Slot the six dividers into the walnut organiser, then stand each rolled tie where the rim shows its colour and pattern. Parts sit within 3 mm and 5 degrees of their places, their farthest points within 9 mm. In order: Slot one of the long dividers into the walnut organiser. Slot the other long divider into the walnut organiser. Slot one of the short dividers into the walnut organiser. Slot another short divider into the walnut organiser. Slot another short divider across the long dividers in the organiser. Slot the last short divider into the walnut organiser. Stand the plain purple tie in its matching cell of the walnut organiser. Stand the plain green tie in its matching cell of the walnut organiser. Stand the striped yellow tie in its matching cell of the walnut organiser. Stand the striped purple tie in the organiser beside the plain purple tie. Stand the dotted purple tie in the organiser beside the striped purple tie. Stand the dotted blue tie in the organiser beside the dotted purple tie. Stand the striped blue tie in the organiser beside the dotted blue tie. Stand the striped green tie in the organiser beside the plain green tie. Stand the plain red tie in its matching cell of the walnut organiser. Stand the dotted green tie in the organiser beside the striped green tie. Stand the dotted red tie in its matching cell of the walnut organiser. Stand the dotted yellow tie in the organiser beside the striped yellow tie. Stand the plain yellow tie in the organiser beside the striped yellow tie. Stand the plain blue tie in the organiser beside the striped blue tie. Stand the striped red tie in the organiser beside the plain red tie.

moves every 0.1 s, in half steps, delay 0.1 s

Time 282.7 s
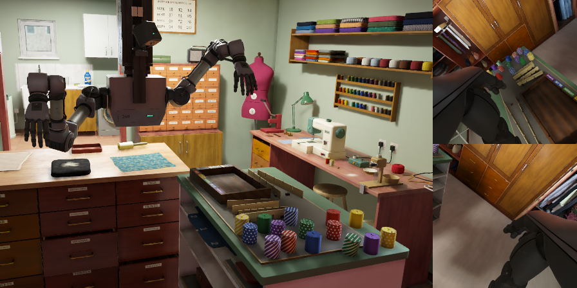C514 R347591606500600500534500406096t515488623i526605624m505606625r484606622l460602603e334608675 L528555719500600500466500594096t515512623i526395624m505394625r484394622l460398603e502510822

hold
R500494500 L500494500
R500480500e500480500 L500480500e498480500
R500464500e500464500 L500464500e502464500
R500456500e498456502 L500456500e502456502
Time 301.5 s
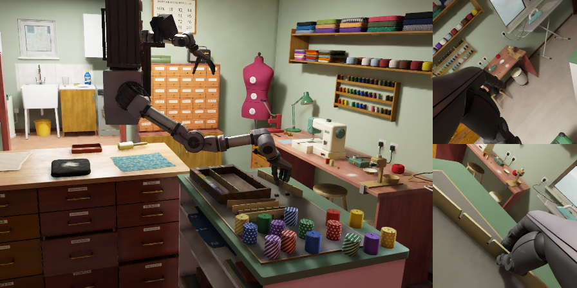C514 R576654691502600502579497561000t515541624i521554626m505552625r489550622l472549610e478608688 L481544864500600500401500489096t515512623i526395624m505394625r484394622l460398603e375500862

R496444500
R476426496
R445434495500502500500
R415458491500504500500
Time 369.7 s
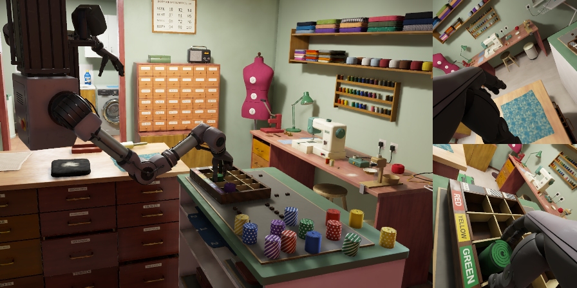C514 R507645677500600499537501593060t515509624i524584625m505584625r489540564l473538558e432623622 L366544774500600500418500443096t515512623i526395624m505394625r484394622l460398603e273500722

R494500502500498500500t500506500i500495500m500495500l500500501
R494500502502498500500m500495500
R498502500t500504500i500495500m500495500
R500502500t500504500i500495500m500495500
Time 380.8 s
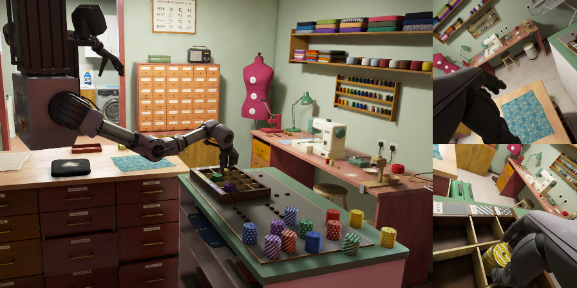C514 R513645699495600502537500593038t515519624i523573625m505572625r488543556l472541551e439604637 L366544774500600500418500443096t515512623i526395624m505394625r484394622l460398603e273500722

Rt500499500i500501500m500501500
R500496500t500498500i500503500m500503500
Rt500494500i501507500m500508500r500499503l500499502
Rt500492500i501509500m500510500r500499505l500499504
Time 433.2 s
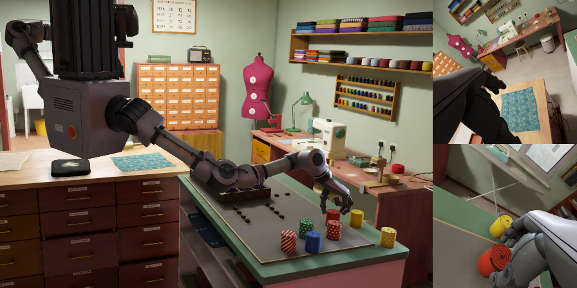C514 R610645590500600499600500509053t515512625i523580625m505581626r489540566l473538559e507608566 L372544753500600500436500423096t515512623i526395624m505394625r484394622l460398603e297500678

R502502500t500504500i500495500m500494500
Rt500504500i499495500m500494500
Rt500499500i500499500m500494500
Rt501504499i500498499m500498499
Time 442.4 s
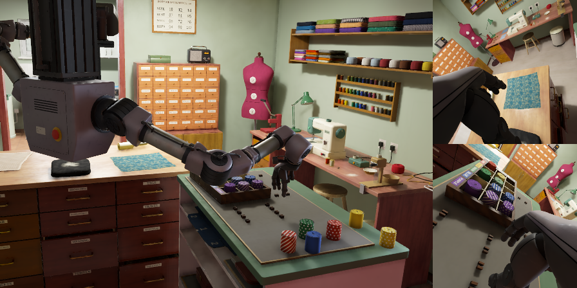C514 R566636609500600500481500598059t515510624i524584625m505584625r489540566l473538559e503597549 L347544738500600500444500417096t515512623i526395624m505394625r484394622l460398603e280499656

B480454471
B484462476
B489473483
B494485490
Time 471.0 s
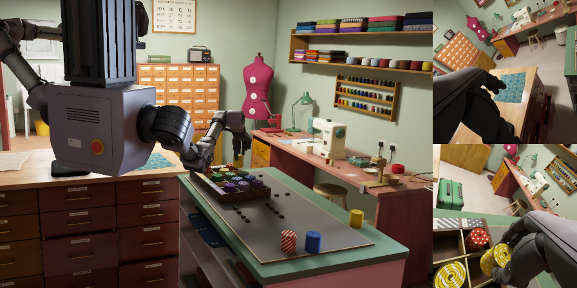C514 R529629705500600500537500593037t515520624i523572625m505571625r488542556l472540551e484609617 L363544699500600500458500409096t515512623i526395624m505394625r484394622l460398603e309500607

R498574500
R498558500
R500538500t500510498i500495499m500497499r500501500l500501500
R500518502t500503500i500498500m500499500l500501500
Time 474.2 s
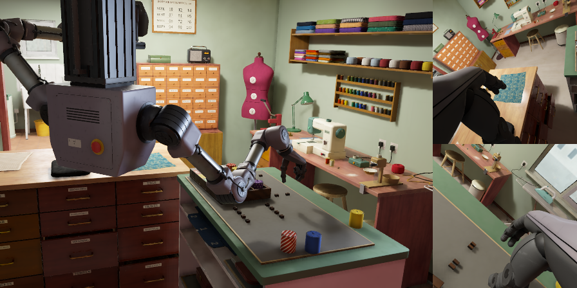C514 R584636648499600501589501546059t515510625i524584626m505583625r489540566l473537560e516625581 L363544699500600500458500409096t515512623i526395624m505394625r484394622l460398603e308500607

R574502422500530498500
R574500424500530498500
R572500424498528500500
R576500421498528500500
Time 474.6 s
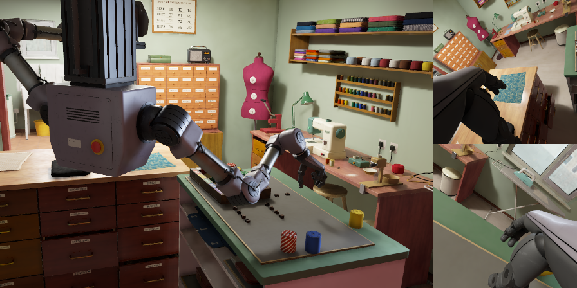C514 R599636632499600501597501525059t515510625i524584626m505583625r489540566l473537560e525622570 L363544699500600500458500409096t515512623i526395624m505394625r484394622l460398603e308500607

R576500421500528498500
R574500424500528498500
R574500422500528500500
R576498423500526500500
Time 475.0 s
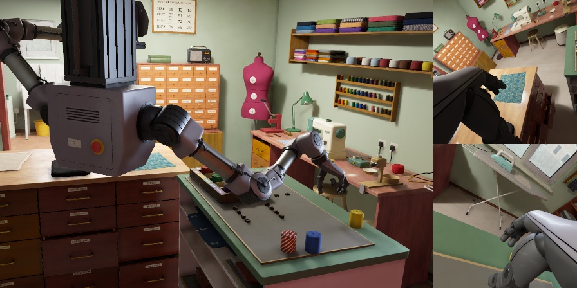C514 R615636615499600500600501505059t515510625i524584626m505583625r489540566l473537560e533616562 L363544699500600500458500409096t515512623i526395624m505394625r484394622l460398603e308500607

R574500424498524498500
R570504426498522498500
R555518441498520498500
R537526461500514498500
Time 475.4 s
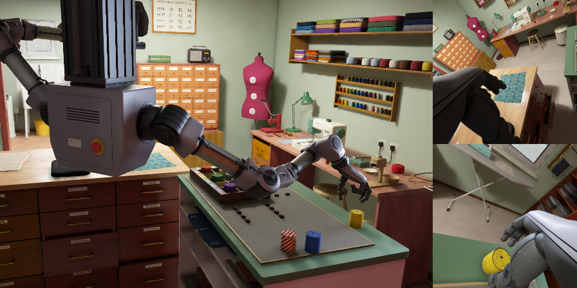C514 R630636599499600500599501488058t515510625i524584626m505583625r489540566l473537560e539609558 L363544699500600500458500409096t515512623i526395624m505394625r484394622l460398603e308500607

R515524485500508498500
R506510496
R500502502500500500500
hold
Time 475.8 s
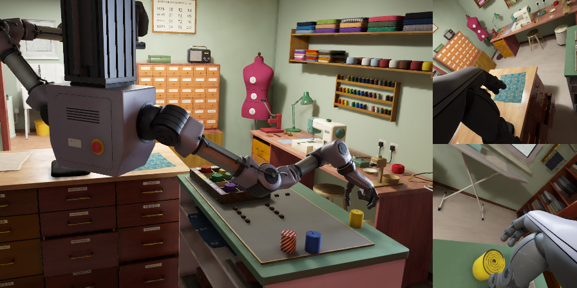C514 R634640596500600500598500483058t515510625i524584626m505583625r489540566l473537560e540608559 L363544699500600500458500409096t515512623i526395624m505394625r484394622l460398603e309500607

hold
R498518500
R498534500t500501500i500499500m500498500
R498544500t500505500i500496500m500495500
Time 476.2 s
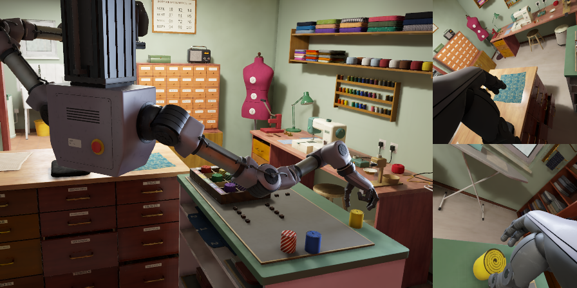C514 R634642596500600500599500483058t515510625i524584626m505583625r489540566l473537560e540608559 L363544699500600500458500409096t515512623i526395624m505394625r484394622l460398603e309500607

R500540500
R500528500t500504500i500496500m500495500
Rt500504500i500495500m500495500
R500502502t500504500i500495500m500495500
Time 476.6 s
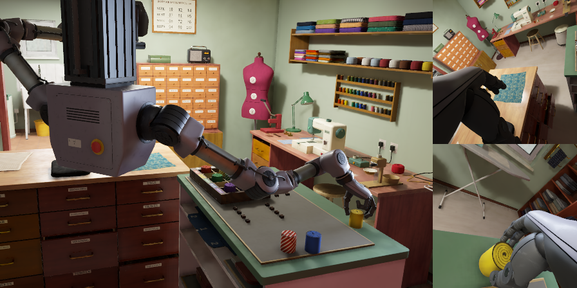C514 R633649596500600500599500483049t515515625i523580626m505577625r489540566l473537560e538610559 L363544699500600500458500409096t515512623i526395624m505394625r484394622l460398603e309500607

Rt500504500i499495500m500495500
Rt500499500i499494500m500499500
Ri499494500m500501500
R500496500t500505499i500498499m500498499
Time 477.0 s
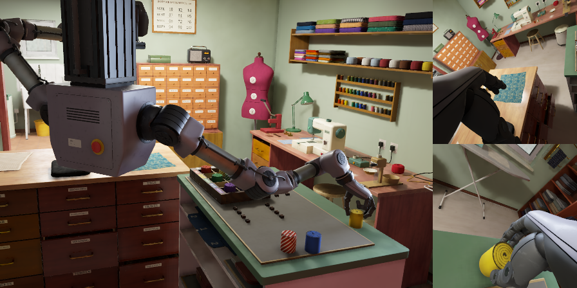C514 R634649596500600500599500483044t515515625i523574626m505574625r489540566l473537560e538610560 L363544699500600500458500409096t515512623i526395624m505394625r484394622l460398603e309500607

R498474500t501512498i500497499m500495499r500500498l500500498
R498444500500498500500t501518497i500495498m500492498r500500497
R491416507500488500500t501515498i499493499l500500497
R475406518500478500500t501515498i499492499m500492498r500500497
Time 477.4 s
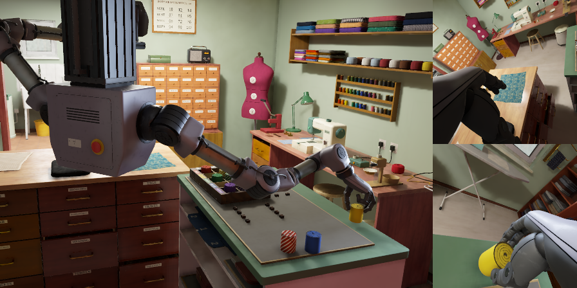C514 R633644596500600500599500483041t515518624i523574625m505574625r489540564l473538558e539609558 L363544699500600500458500409096t515512623i526395624m505394625r484394622l460398603e309500607

R447426537500470500500r500500497l500500498
R426456552500466500500l500500498
R411482564498464502500r500500497l500500498
R409494566500464502500
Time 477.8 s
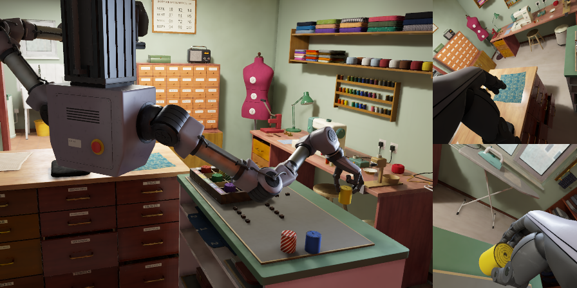C514 R621628605501600500600499506038t515520624i523573625m505572625r489540560l473538555e540609551 L363544699500600500458500409096t515512623i526395624m505394625r484394622l460398603e309500607

R407500566500462502500r500501497l500501498
R407502566500460502500
R409502568500460502500
R409502568500460502500r500501499l500501498
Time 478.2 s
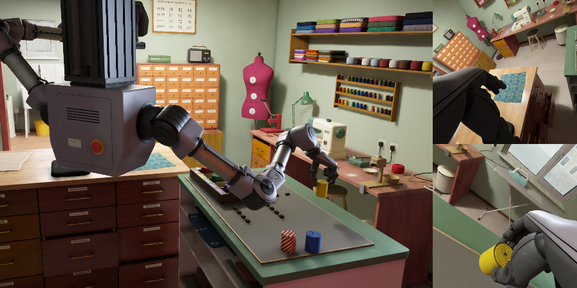C514 R602628618501600499595500533037t515520624i523572625m505572625r488541557l473538553e536615551 L363544699500600500458500409096t515512623i526395624m505394625r484394622l460398603e309500607

R407500568500460502500
R407500568502460502500
R407500568502462502500
R407500566500462500500
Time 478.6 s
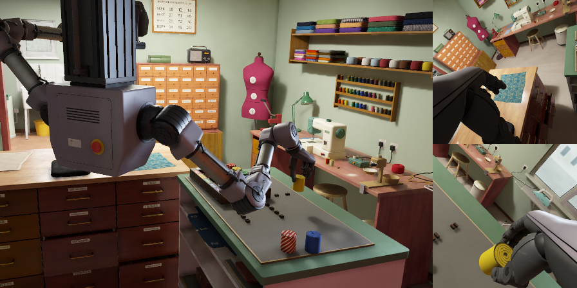C514 R583628632500600500581500558037t515520624i523572625m505572625r488542557l472539551e528623557 L363544699500600500458500409096t515512623i526395624m505394625r484394622l460398603e309500607

R409500566500464500500
R411500566500468502500
R424500555500474502500r500501499l500501499
R441500543500480500500
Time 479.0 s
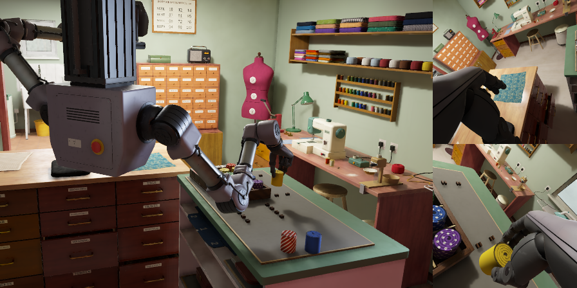C514 R566628644500600500567500575037t515520624i523572625m505572625r488542556l472539551e516629571 L363544699500600500458500409096t515512623i526395624m505394625r484394622l460398603e309500607

R466500525
hold
R500500500500500502500
hold
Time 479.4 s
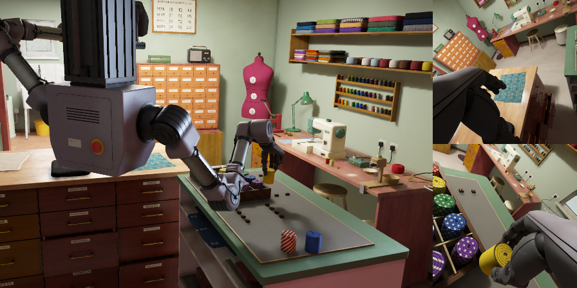C514 R558628650501600500560500580037t515520624i523572625m505572625r488543556l472540550e510631578 L363544699500600500458500409096t515512623i526395624m505394625r484394622l460398603e309500607

hold
B500501501
B499508510
B498523527
B496539545
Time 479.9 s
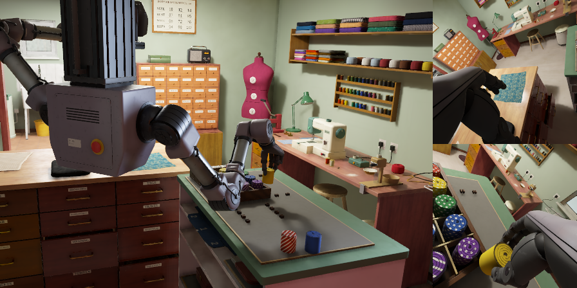C514 R556628652500600500559500581037t515520624i523572625m505572625r488543556l472540550e509631579 L361544699500600500459500409096t515512623i526395624m505394625r484394622l460398603e307500606

B494550557
B493553562
B494551560
B495542549
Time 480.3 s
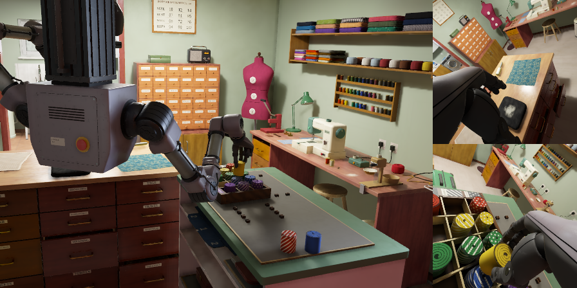C514 R523628678500600500546500589037t515520624i523572625m505572625r488543556l472540550e487631599 L322544695500600500473500404096t515512623i526395624m505394625r484394622l460398603e283500595

B497528532
B499511513
hold
hold
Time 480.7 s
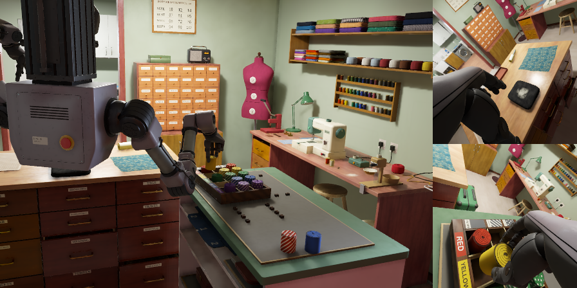C514 R497628693500600499537501593037t515520624i523572625m505572625r488543556l472540550e470631611 L296544689500600500483500401096t515512623i526395624m505394625r484394622l460398603e268500586

hold
hold
hold
R496520500498500494500
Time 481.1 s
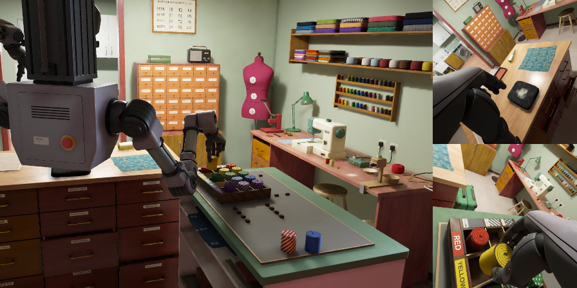C514 R499628692500600500537500593037t515520624i523572625m505572625r488543556l472540550e471631610 L297544689500600500483500402096t515512623i526395624m505394625r484394622l460398603e269500586

R494544501497500488500
R492566501
R498570500
R500558500
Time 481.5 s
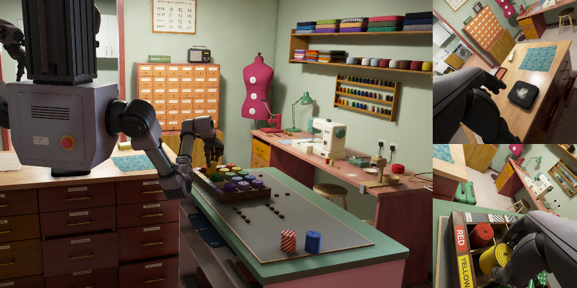C514 R498636692505600498537500593037t515520624i523572625m505572625r488543556l472540550e466634608 L297544689500600500483500402096t515512623i526395624m505394625r484394622l460398603e269500586

R500536500t501509498i500495499m500495498
R500516500t500503500i500498500m500498500
R500506500t500499500i500501500m500501500
hold
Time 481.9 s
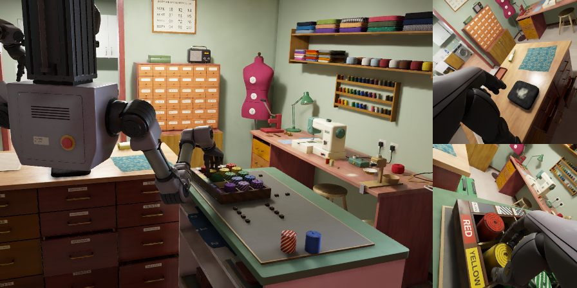C514 R498645692505600498537500593037t515520624i523572625m505572625r488543556l472540550e464637604 L297544689500600500483500402096t515512623i526395624m505394625r484394622l460398603e269500586

R500498500i500501500m500501500
Rt500499500i500501500m500501500
R500496500t500498500i500503500m500503500
Rt500494500i501508500m500507500r500499503l500499503
Rt500491500i501509500m500509500r500499505l500499504
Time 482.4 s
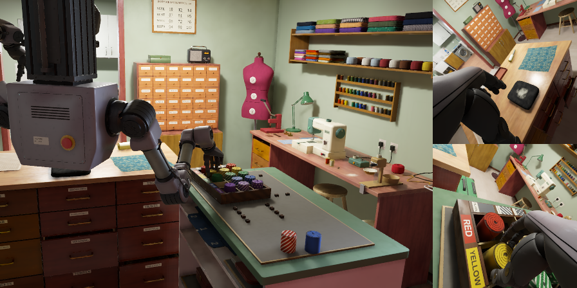C514 R498645692505600498537500593042t515517625i523574626m505574625r488543556l472540550e464637604 L297544689500600500483500402096t515512623i526395624m505394625r484394622l460398603e269500586

Rt500494500r500499505l500499505
Rr500499506l500499505
R500496500r500499505l500499504
R504476500r500499504l500499504
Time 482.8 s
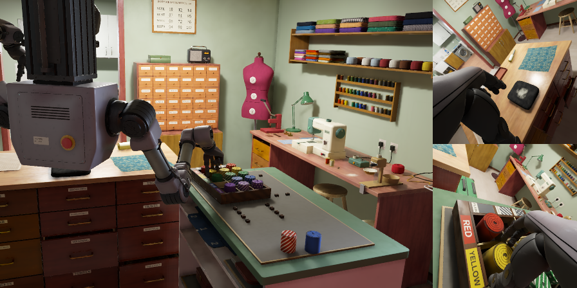C514 R498644692505600498537500593059t515510625i524583626m505583625r488542561l473539555e464637604 L297544689500600500483500402096t515512623i526395624m505394625r484394622l460398603e269500586

R514454497500502500500
R546454492500506500500r500499501
R579470485500510500500
R601486480500512502500
